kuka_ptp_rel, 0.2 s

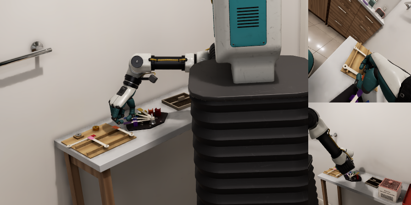R joints 0 31 95 57 -68 -47, 414 -327 50, 0 0 -100, 70 71 0, 6, tips 17 32 106, 18 62 108, 6 44 74, -10 40 66, -21 39 59. Torso joints 445. Base. Camera 80 1389 840, 12 -92 -38, -99 -9 -9

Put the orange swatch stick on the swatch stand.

PTP_REL {A1 0.64, A2 -1.73, A3 -1.22, A4 -1.38, A5 0.01, A6 -0.85}
GRIP(6.2)
